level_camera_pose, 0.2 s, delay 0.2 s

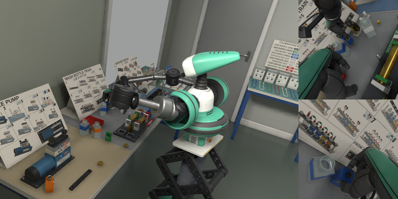R -167 809 1589, 0 100 1, -89 -1 46, 15, tips 15 25 124, 15 66 125, 6 44 64, -10 41 57, -22 41 52. L -49 748 1399, -1 100 0, 56 1 -83, 25, tips 15 -19 124, 15 -74 125, 6 -44 74, -10 -40 66, -21 -39 59. Base. Camera 882, 7 42 91, 99 -17 0
R458702647500600501411499546015t500500500i500500500m500500500r500500500l500500500 L488687600499600500556501417025t500500500i500500500m500500500r500500500l500500500 B500500500

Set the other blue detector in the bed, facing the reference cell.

R468680647500600501424499565001t502520494i503480494m500501498r499502498l500501499 Ll500500499
